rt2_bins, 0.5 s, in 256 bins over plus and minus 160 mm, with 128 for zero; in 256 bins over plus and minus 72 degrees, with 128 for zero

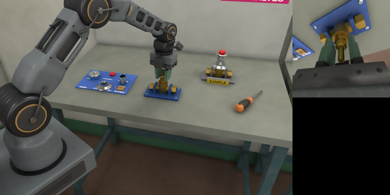R 602 -20 908, 0 0 -100, 18 -98 0, 29. Base. Camera -95 -588 1430, 59 57 -57, 68 -73 -2

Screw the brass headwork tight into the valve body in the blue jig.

0 128 128 128 128 128 197 176 128 128 128
